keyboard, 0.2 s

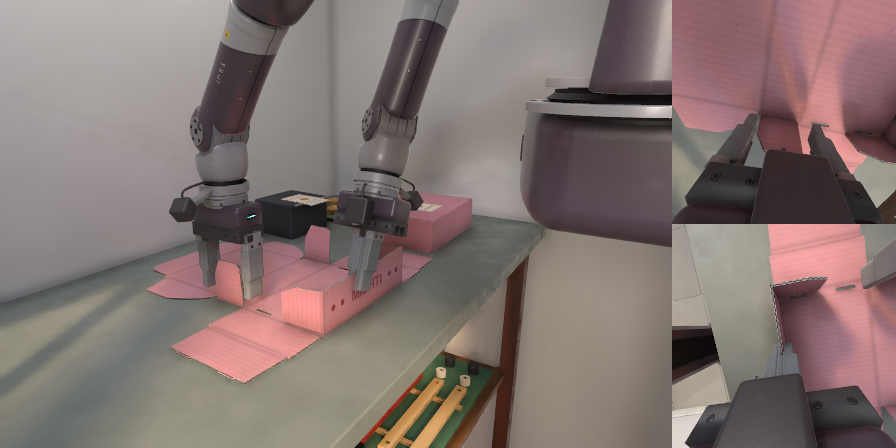R 30 269 642, -20 94 -28, -82 0 58, 3. L -156 282 671, 1 100 -1, 82 -1 -57, 75. Base. Camera 318, 0 28 96, 100 1 0

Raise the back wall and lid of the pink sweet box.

R> x2 L> d5 f1 s4
